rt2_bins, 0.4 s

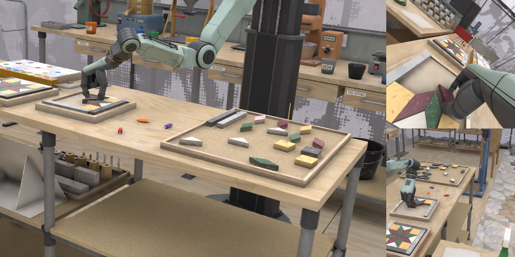R 715 -205 38, 0 -3 -100, 29 -96 3, 16, tips 20 32 149, 21 80 150, 8 54 76, -14 51 68. Base. Camera 1836 1289 535, -71 -63 -31, -68 73 8

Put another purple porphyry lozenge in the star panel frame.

0 128 128 128 128 128 128 211 127 109 133 125 147 133 128 128 128 128 128 128 128 128 128
